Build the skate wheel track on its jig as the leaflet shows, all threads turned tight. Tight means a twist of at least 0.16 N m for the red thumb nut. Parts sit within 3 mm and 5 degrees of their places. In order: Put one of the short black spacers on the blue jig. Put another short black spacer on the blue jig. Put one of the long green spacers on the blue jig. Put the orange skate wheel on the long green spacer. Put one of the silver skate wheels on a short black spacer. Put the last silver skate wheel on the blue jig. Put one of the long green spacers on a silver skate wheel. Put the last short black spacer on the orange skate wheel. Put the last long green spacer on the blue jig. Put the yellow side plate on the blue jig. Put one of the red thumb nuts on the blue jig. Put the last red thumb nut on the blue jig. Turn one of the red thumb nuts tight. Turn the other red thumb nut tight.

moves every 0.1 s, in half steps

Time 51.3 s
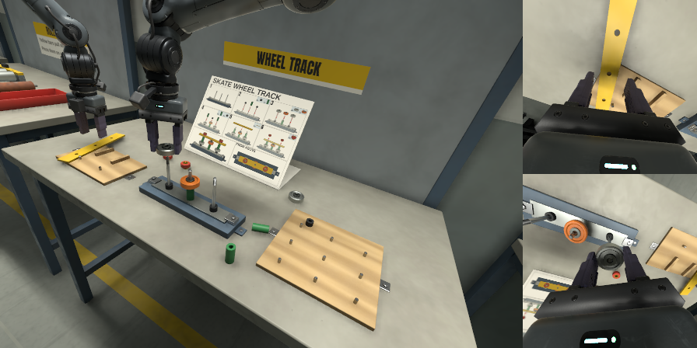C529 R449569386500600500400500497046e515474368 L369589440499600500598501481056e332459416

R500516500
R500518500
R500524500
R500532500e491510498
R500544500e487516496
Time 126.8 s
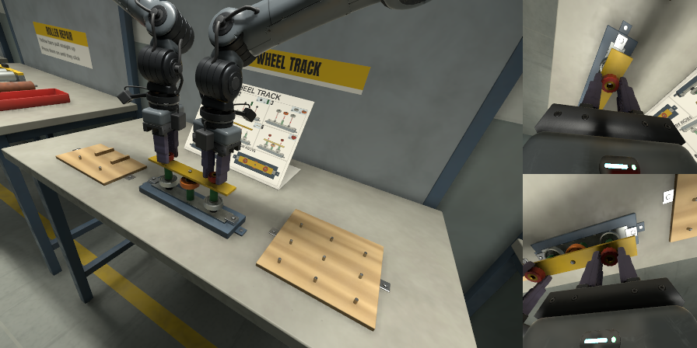C529 R483573367500600500577500436030e546469350 L450574386501600500535500594030e393474422

R500500500500610500500 L498500500500610502500
R500500500500610500500e505518483 L498500500500610502500
R500500500500610502500 L498500502500610500500
R502500500500610500500e503518483 L498500502502610500500
R502500500500610500500 L498500502502610500500
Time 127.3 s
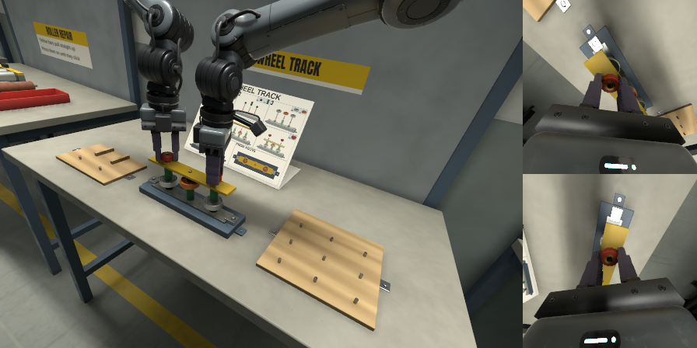C529 R483574367500600500494500400030e547475345 L449574385500600500596500527030e398467424

R502500500500610500500 L500500502502610500500
R502500498500610500500e500522482 L500500502502610500500e535462501
R502500498500610500500 L500500502502610500500
R502500498498610500500e499516486 L500500502502610500500e518480498
R502500498498610500511e502500498 L500500502502610500511e504498499
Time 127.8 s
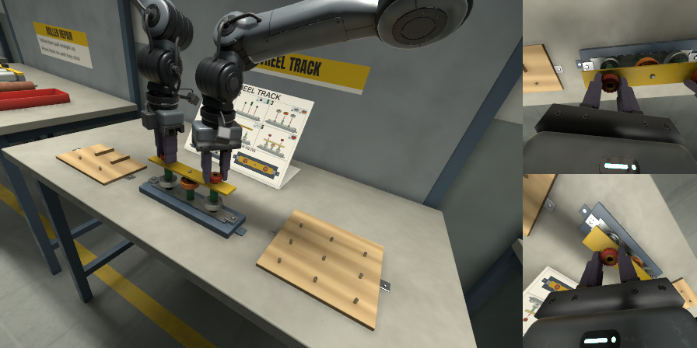C529 R483574368500600500411500455030e547481340 L449574385500600500572500430030e406458424

R500500498500610500500 L502500502500610500500e496504501
R500500498500602500500 L502500502500602500500e504498499
R500500498498564502500 L502500502502564500500
hold
L500500498500504500500
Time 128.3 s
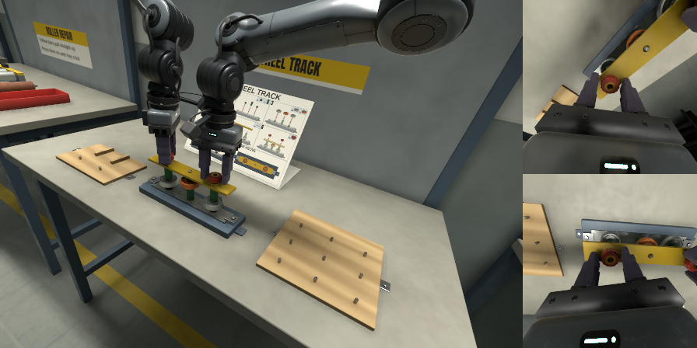C529 R483574367500600500403500524041e547483338 L449574386500600500509500400041e406458424

hold
hold
R500500500
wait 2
R500500500500454500500 L500500500500454500500
R500500500502408500500e502476520 L500500500500406500500
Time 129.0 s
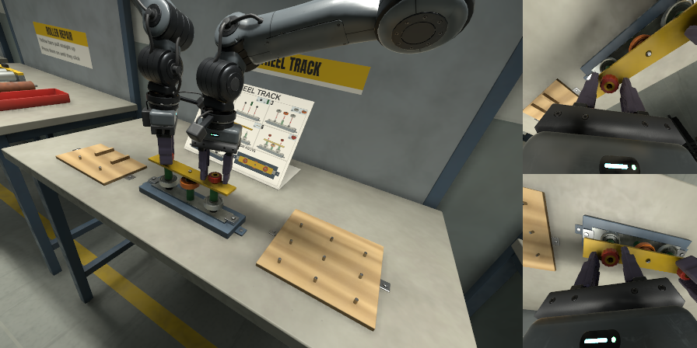C529 R483574367499600500400499500041e547482339 L449574385500600500533500406041e405459424

R500500500502392500500 L500502502500390500500
R500500500500390500500 L500500502500390500500
R500500500500390500500 L500500500500390500500
R500500500500390500500e498476523 L500500500500390500500e475530495
R500500500500390500500 L502500500500390498500
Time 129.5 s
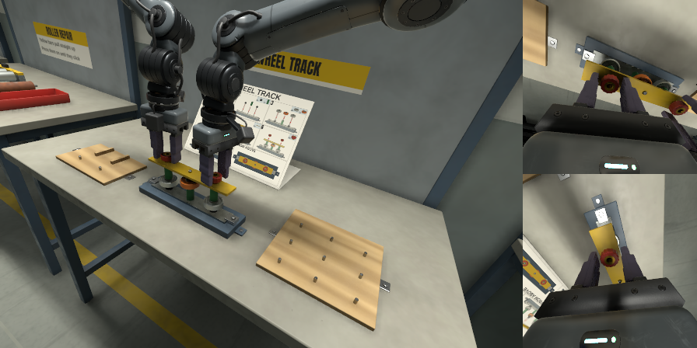C529 R483574367500600500450500413041e547475344 L450574386500600500598500481041e397469423

R500500500500390500500 L500500500500390500500
R498500500502390500500e494474524 L498502500500390500500
R500498500502390500500 L500500500500390500500
R500498500500390500500 L500500500500390500500e487526488
R500500500500390500500 L502500500500390500500
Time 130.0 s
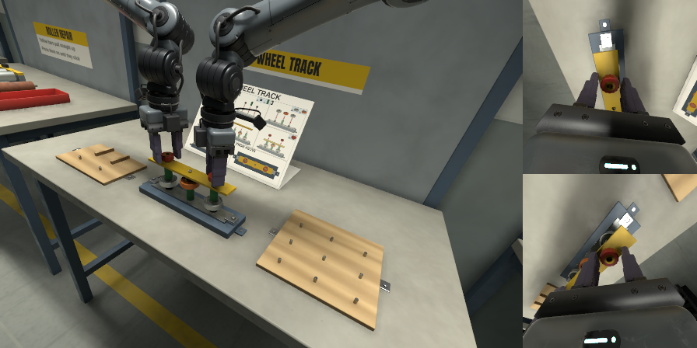C529 R483574367500600500550500413041e546468350 L449574386500600500565500576041e391477421

R500500500500390500500e489470527 L500500500500392500500e488520490
R500500500500390500500 L498500500500390500500e497506496
R500500502502390500500 L500500500500390500500e500502498
R500500500502390500460 L502500500500390500460e502500500
R500500498500390500500e494490509 L500500500500390500500
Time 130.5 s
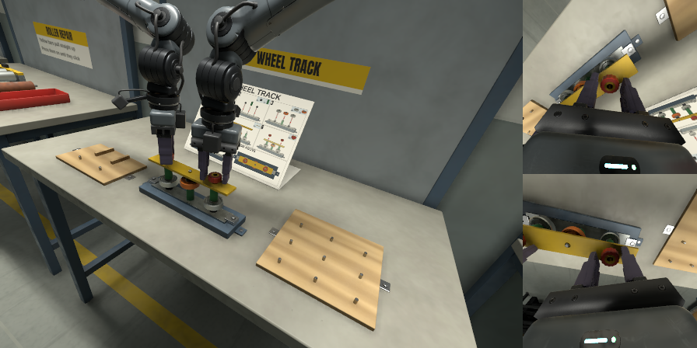C529 R483574367500600501600500500041e543460357 L449574386500600500467500594041e390480420

R500500500500398500500 L500500500500398500500
R500500498500438500500 L500500498500436500500
R500498500500486500500 L500500500500486500500e498498502
R500500500500542500500 L500500500500544500500
R500500500500588500500 L500500500500590500500
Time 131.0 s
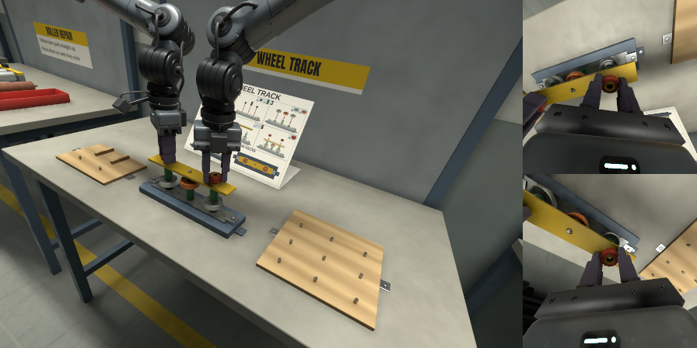C529 R483574367500600501599500515030e543460357 L449574386500600500454500589029e389482419

R500500500498608500500 L500500500500608500500e515472513
R500500500500610500500 L500500500500610500500
R500500500500610500500 L500500500500610500500
R500500500500610500500 L500500500500610500500e523468512
R500500500500610500500 L500500500500610500500
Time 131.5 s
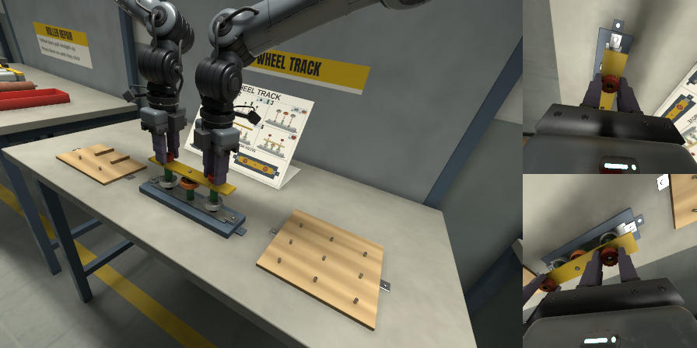C529 R483574367500600500570500429030e546469350 L449574386500600500545500589029e393474422

R500500500500610502500e506522478 L500500500500610500500
R500500500500610502500 L500500500500610500500
R500500500500610500500e504514487 L500500500500610500500e528466507
R500500500500610500500 L500500500502610500500
R500500500500610502500 L500500500502610500500
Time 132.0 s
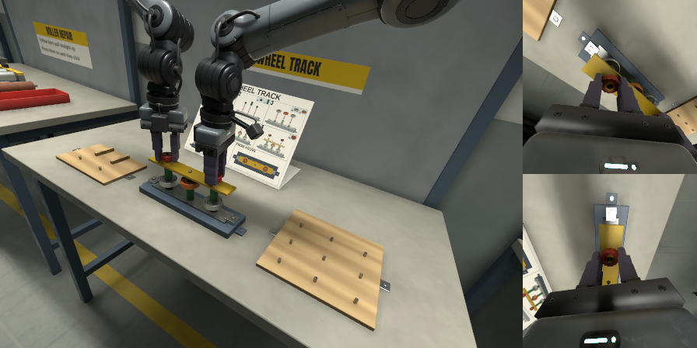C529 R483574368500600500464500407030e547475346 L449574386500600500600500495029e400465424

R502500498500610502500e504520479 L500500500500610500500e531464500
R502500498500610500500 L500500500500610500500
R500500498498610500500 L500500500502608500500e516484499
R500500498498610502511 L500500500502608500511e506496499
R500500498500610500500 L500500500500610500500e498506498
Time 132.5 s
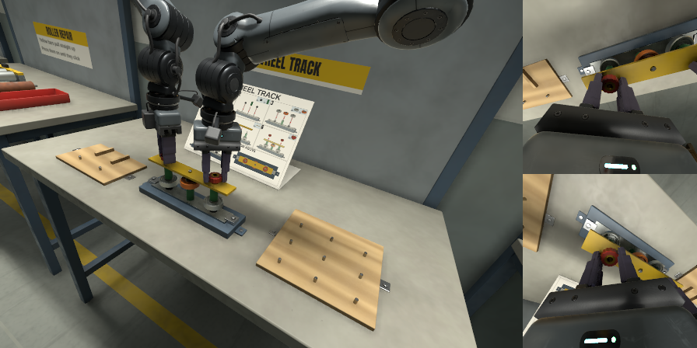C529 R483574368500600501401500485030e547481340 L449575386500600500547500412029e406459424

R500500498500594500500 L500500500500596500500
R500500498498516502500 L500500500502518500500
R502500502500434500500 L502500502502434500500
R500500502500398500500e502478520 L500502500500396500500
R498500500500390500500 L498500500500390500500
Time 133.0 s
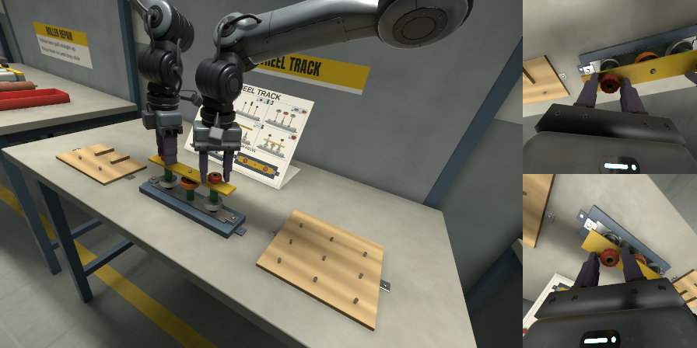C529 R483574367500600500409500459041e547481340 L449575386500600500568500427040e402463424

R500500500500390500500e502474522 L500500500500390500500
R500500498500390500500 L502500500500390500500
R498498500500390500500 L500500500500390500500
R500500500500390500500e498474523 L500500500500390500500e480526494
R500500500500390500500 L500500500500390500500e487518494
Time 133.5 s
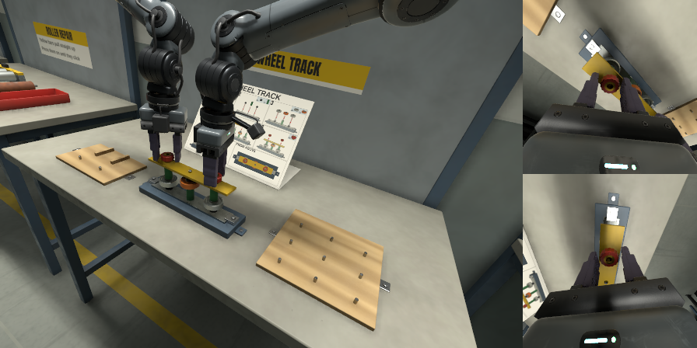C529 R483574367500600500490500401041e547474346 L449575386500600500597500523040e395472423

R500500500500390500500 L500500500500390500500
R500500500500390500500 L500502500500390500500
R500500500500390500500 L500502500500392500500e484528489
R500498500500390500500e493470526 L502500500500392500500
R500500500500390500500 L500498500500390500500e486520491
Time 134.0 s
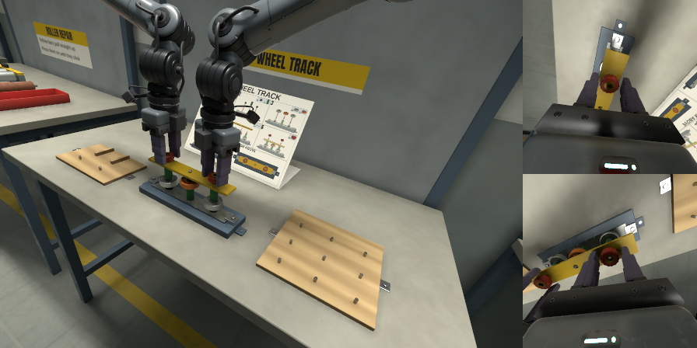C529 R483574367500600500581500442041e545467352 L449575386500600500529500596040e390480420

R500500500500392500500 L498500500500390500500e493510495
R500500500500392500460 L500500500500390500460e500496502
R500500500500390500500 L502500500500390500500
R500500500500398500500e497490507 L502500500500398500500e490516492
R500500500500436500500 L498502498500436500500
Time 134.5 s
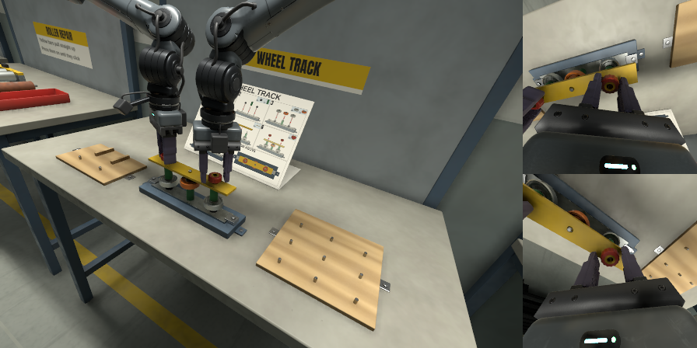C529 R483574367500600500594500534038e543460358 L449575386500600500437500578031e388482418

R500500500500484500500 L500500500500486500500
R500500502500538502500 L500500500500540500500
R498500500500578502500 L500500500500582500500
R498500502500592500500 L500500500500600500500
R500500502500596500500 L500500500500604500500e517470515
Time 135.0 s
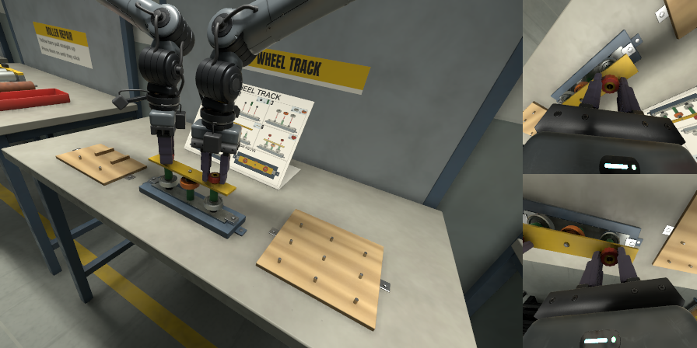C529 R483574367500600500598500482030e545465354 L449575386500600500489500599030e390480420

R500500502500596500500 L500500500500604500500
R500500502500596500500 L500500500500604500500
R500500502500596500500e506520480 L500500500500604500500e518470511
R500500502500596500500 L500500500500602500500
R502500500500596500500 L500500500500602500500
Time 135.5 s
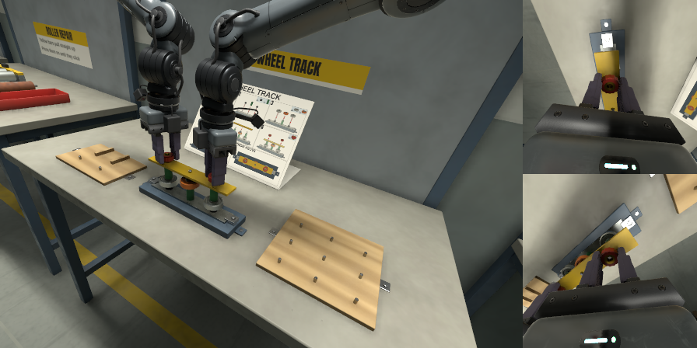C529 R483574367500600500546500411030e546471348 L449575386500600500577500564030e395472423

R502500500500594500511 L500500500500602500511e524468507
R502500500500594500500 L500500500500604500500
R502500500500590500500e503516485 L500500500500596500500
R500500500500556500500 L500500500500560500500
R500500500500518500500
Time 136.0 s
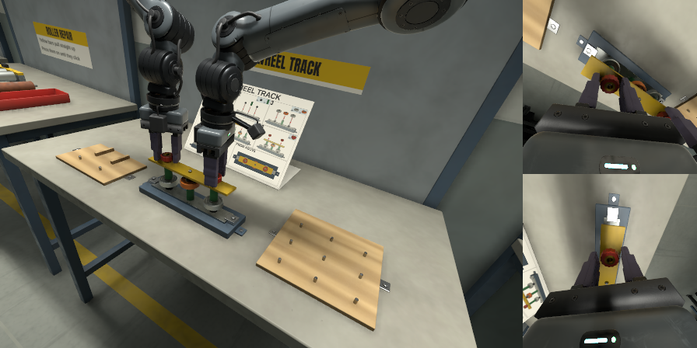C529 R483574367500600500479500402041e547476344 L449575386500600500600500495037e401464424

hold
hold
hold
hold
R500500500500462500500 L500500500500456500500
R500500500500422500500 L500500500500410500500e479524498
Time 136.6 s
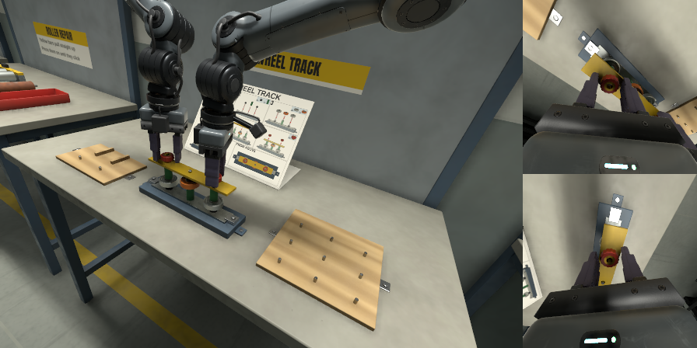C529 R483574367500600500498500400041e547476344 L449575385500600500599500517041e400466424

R498498500500408500500 L500500500500396500500
R498498500500408500500 L502500502500394500500
R500500500500408500500e498476519 L500500500500394500500
R500500500500408500500 L500500500500394500500
R500500500500408500500 L500500500500394500500e482526491
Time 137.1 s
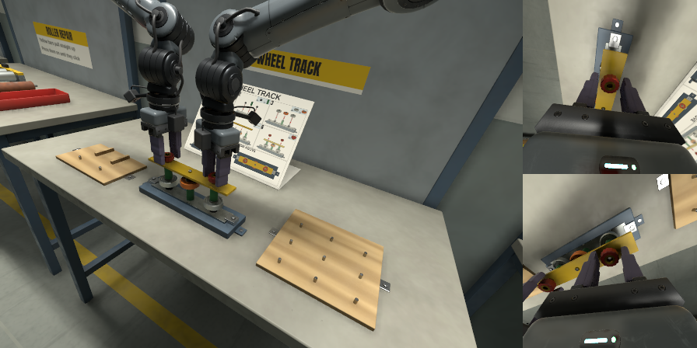C529 R483574367500600500570500428041e546470349 L449575386500600500547500588041e393474422

R500500500500408500500 L500500500500394500500
R500500500500408500500e494474522 L500500500500394500500
R500500500500408500460 L500500500500394500460
R500500500500408500500 L500500500500394500500
R500500498500416500500 L500500500500402500500e487520488
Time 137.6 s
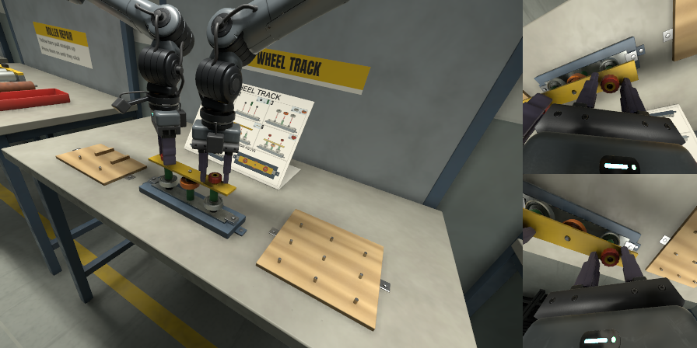C529 R483574367500600500599500516041e544464355 L449575386500600500442500582041e388482419

R500500500500448500500 L500500500500440500500
R500500502500482500500 L500500500500478500500
L500500500500496500500
hold
hold
hold
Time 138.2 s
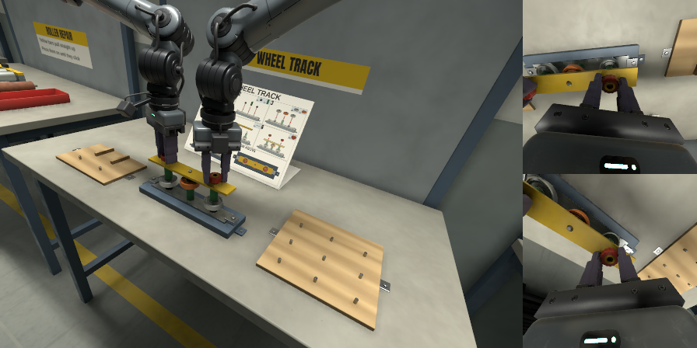C529 R483574367500600500595500531030e543462356 L449575386500600500429500570029e387484418

R500500500500536502500 L500500500500536500500
R500500500500572502500e507514486 L500502500500572500500
R500500500500584500500 L500502500500584500500
R500500500500584500500 L500502500500584500500e515476511
R500500500500584502500 L500502500500586500500
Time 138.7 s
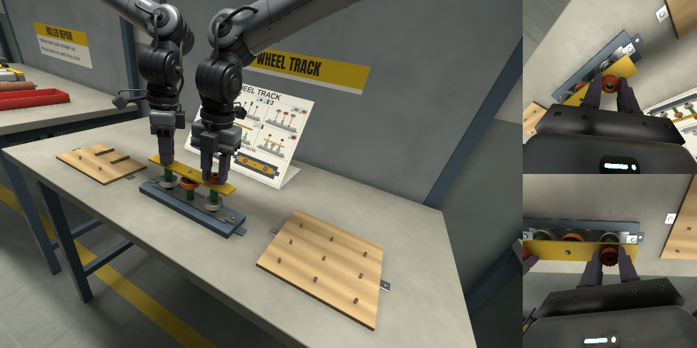C529 R483574367500600500596500473030e545466353 L449575386500600500480500598029e390480420

R500500500500580500500 L500502500500582500500
R500500500500560500500 L500502500500560500500
R500500500500540502500 L500502500500540500500
R500500500500530500500 L500502500500530500500
R500500500500528500500 L500502500500528500500
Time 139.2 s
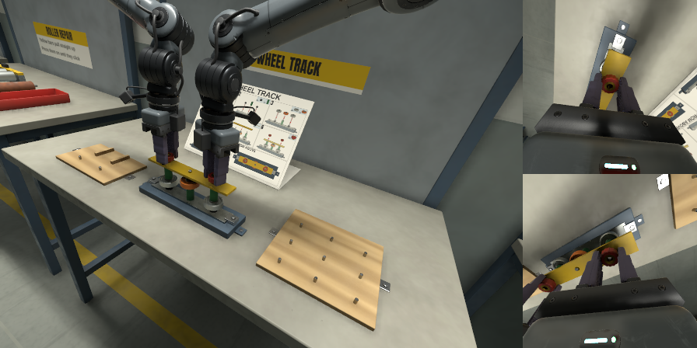C529 R483574367500600500570500428030e546470349 L449575386500600500532500595029e392476421

R500500500500528502500 L500502500500526500500
R500500500500530500500 L500502500500528500500e511488504
R500500500500538500500 L500502500500538500500
R500500500500542502500 L500502500500546500500
R502500500500534500500 L500502500500536500500
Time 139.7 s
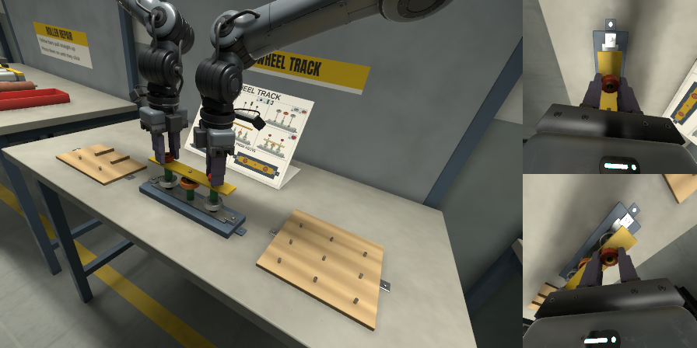C529 R483574367500600500540500408030e547473347 L449575386500600500564500577029e394473423

R502500500500524500500 L500502500500524500500
R502500500500518500500 L500502500500518500500
R502500500500516500500 L500502500500518500500
R502500500500516500500e500498500 L500502500500518500500
R502500500500520500500 L500502500500520500500
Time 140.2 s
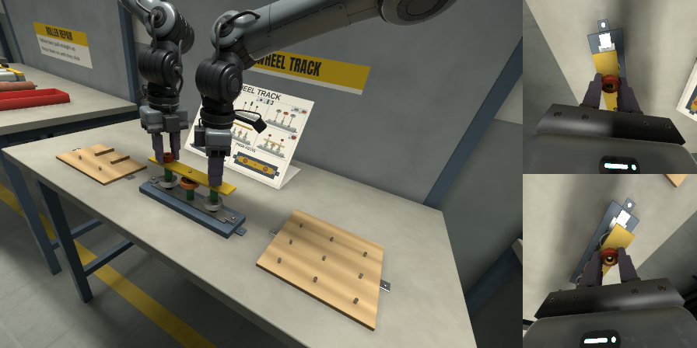C529 R483574367500600500525500403030e547474346 L449575386500600500576500565029e395471423

R502500500500532500500 L500502500502532500500
R502500500500544500500 L500502500502546500500
R502500500500548500500 L500502500500554500500
R500500500500488500500 L500500500500486500500
hold
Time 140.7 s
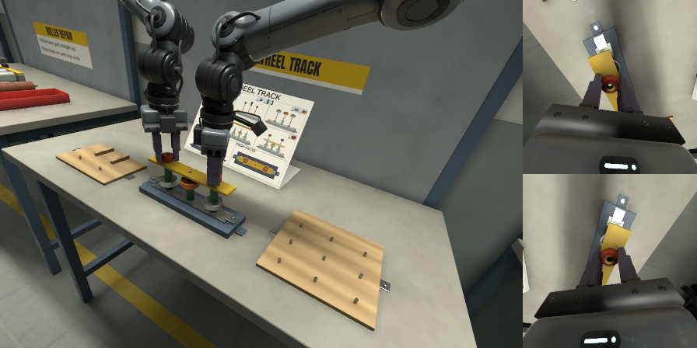C529 R483574367500600500504500400030e547476345 L449575386500600500587500549030e396470423

R500500500500486500500
hold
hold
R502500500500520500500
R500500500500542500500
R500500500500550500500
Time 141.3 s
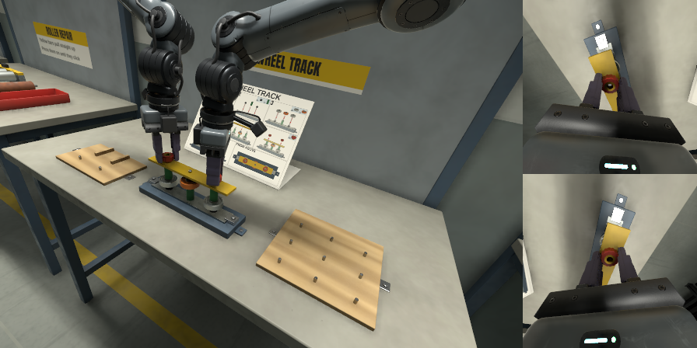C529 R483574367500600500494500400030e547476344 L449575386500600500585500553029e396471423

R500500500500550500500e501506494
R502500500500548500500
R502500500500548500500
R502500500500550500500
R500500498500548500500
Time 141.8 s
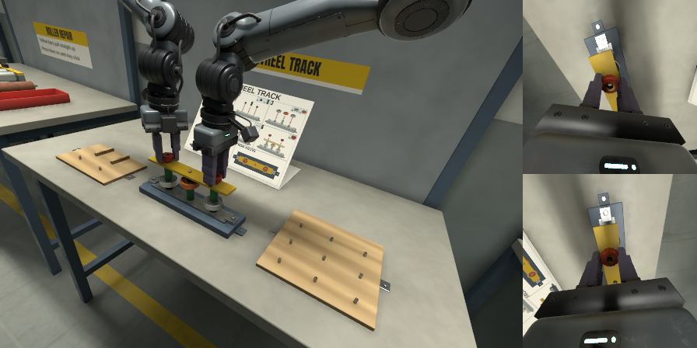C529 R483574367500600500450500413031e547479341 L449575386500600500585500553029e396471423

R500500498500536500500
R498500500500524500500
R500500500500518500500
R500500500500518500500
R500500500500496500500 L500500500500500500500
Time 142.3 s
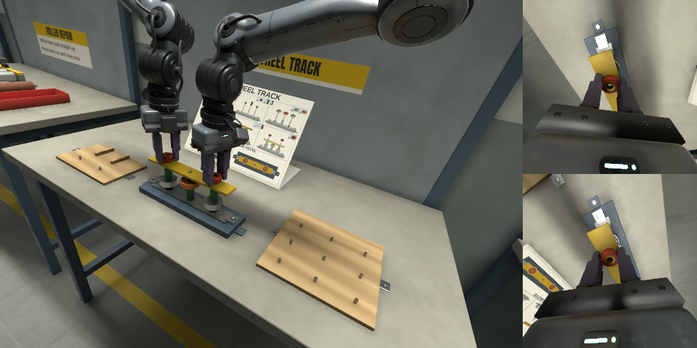C529 R483574367500600500431500428030e547481340 L449575386500600500584500553029e396471423

hold
hold
hold
hold
R500500500500522500500 L500500500500524500500
R500500500500548500500 L500500500500550500500
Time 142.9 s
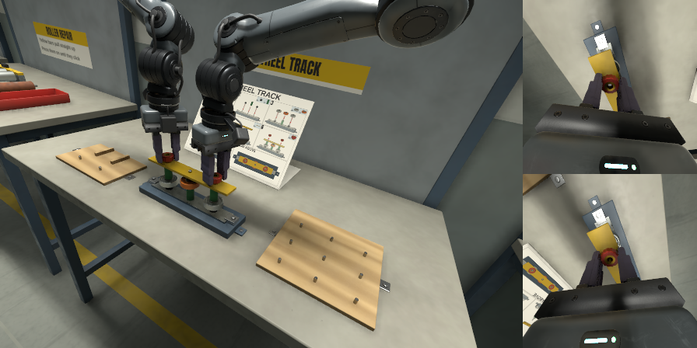C529 R483574367500600500429500429030e547481340 L449575386500600500588500548029e396470423

R500500500500560500500 L500500500500560500500
R500500500500562500500e500498502 L500500500500564500500
R500500500500562500500e502490510 L500500500500564500500
R500500500500562500500 L500500500500562500500
R500500500500562500500 L500500498500560500500e519476502
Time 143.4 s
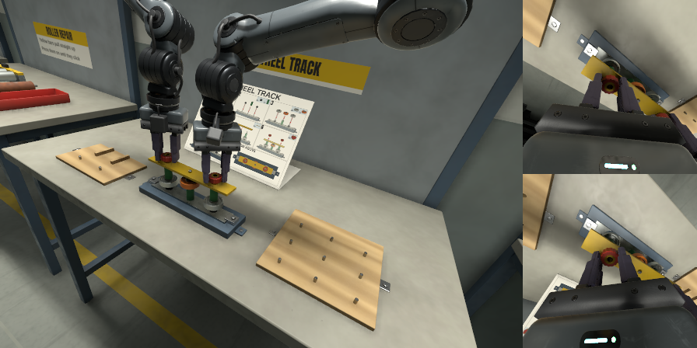C529 R483574368500600500403500478030e547482339 L449575386500600500600500493030e400466424

R500500498500556500500 L500500498500556500500
R500500500500538500500 L500500500500538500500
hold
hold
R500500500500502500513 L500500500500502500513
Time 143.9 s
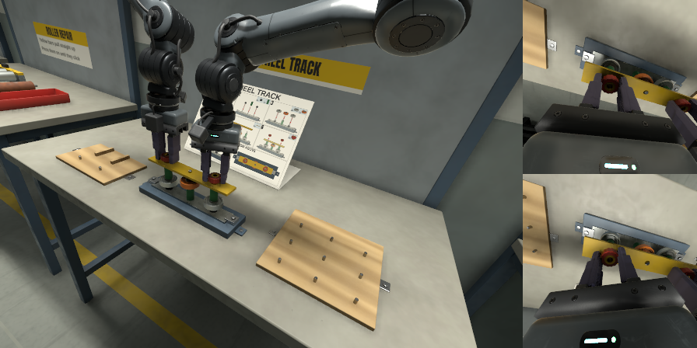C529 R483574367500600500400500504030e547483338 L449575386500600500594500467030e402463424

hold
hold
hold
hold
hold
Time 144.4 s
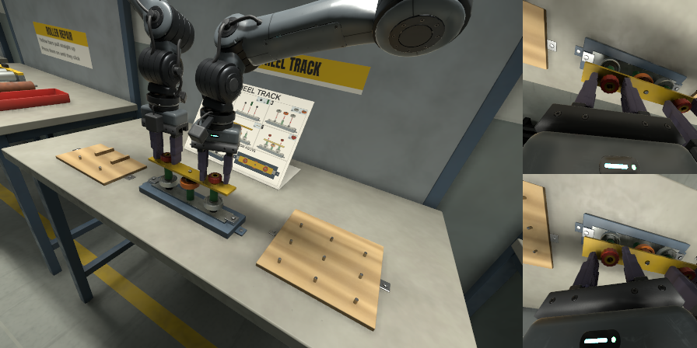C529 R483574367500600500400500505043e547483338 L449575386500600500594500467043e402463424

R500498500500500500537 L500494500500500500537
R500480500e507478515 L498474500
R504462499e515456526 L489454506
R530454488e535438511 L460446524
R555456471e553440477 L429448541
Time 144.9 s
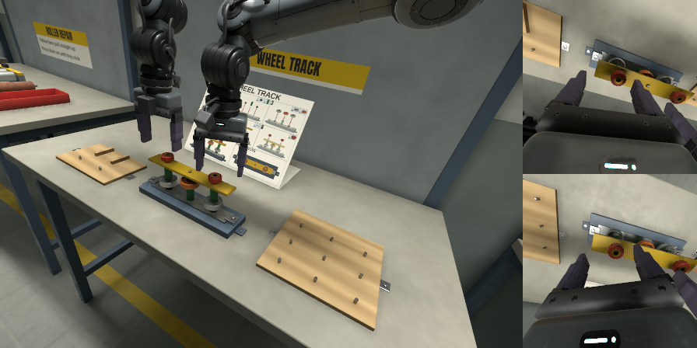C529 R487566365500600501400500505080e550475341 L443565389500600500594500467080e397457427

R570458462e560450445 L416452547
R573460459e561456429 L416452547
R578462460e556456422 L418454547
R576462462e549456419 L421458544
R570464464e541458418 L440466534
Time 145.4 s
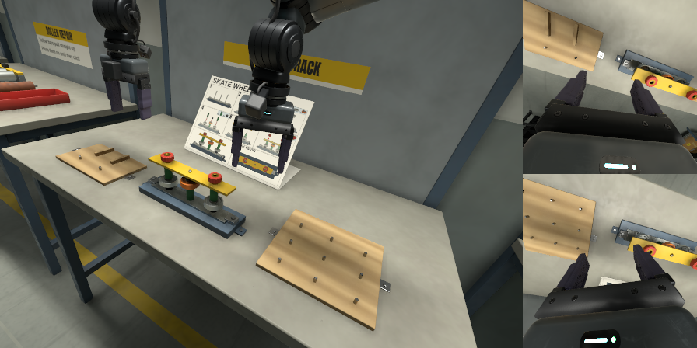C529 R508555355500600500400500505080e566462322 L421552402500600500594500467080e369443431

R565468467e531462422 L462478522
R550476474 L482490510
R532486486
R513494493
hold
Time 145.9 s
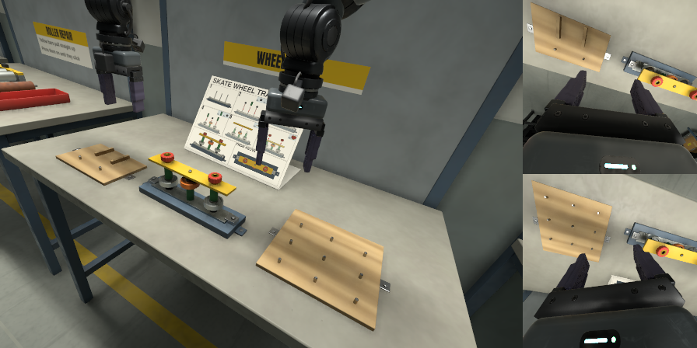C529 R517550350500600500400500505080e571455307 L417550404500600500594500467080e362440431

hold
hold
hold
hold
hold
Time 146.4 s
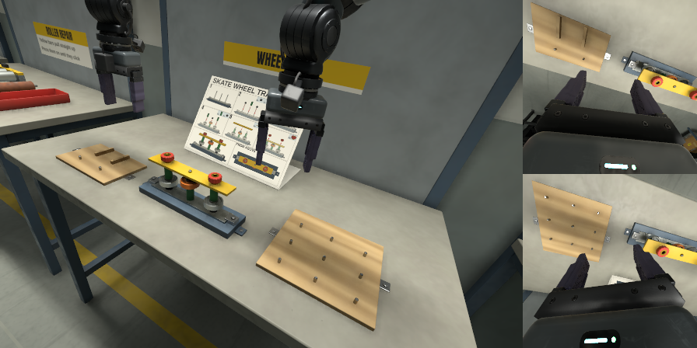C529 R517550350500600500400500505080e571455308 L417550404500600500594500467080e362440431

hold
hold
hold
hold
hold
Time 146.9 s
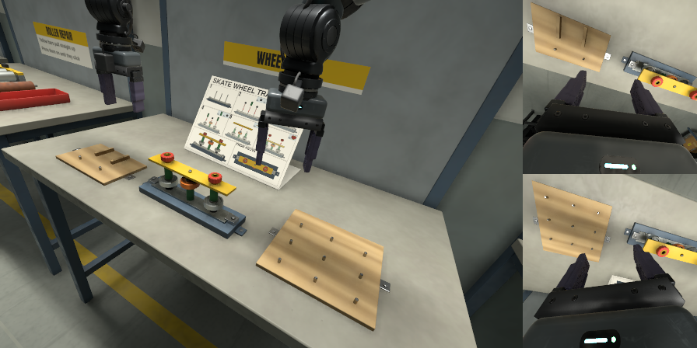C529 R517550350500600500400500505080e571455308 L417550404500600500594500467080e362440431

done
